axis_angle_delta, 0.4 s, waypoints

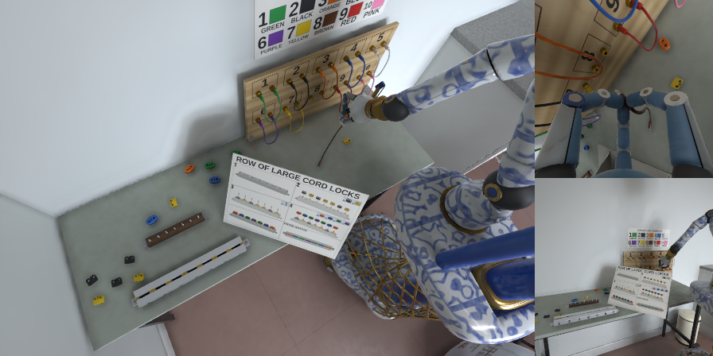R 505 224 211, 62 9 -78, -75 -22 -62, 7, tips 0 -10 131, 11 6 133, -11 5 133. Base. Camera -8 707 1016, 38 -16 -91, -29 -95 4

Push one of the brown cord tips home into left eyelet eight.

position: 4.8 -3.8 -1.7; rotation: -0.79 -0.54 0.29 3.2; gripper: 0.0; thumb: 0.0 0.0 0.1; index: -1.2 -0.3 -0.8; middle: 1.1 -0.1 -0.6
base: 0.0 0.0 0.0
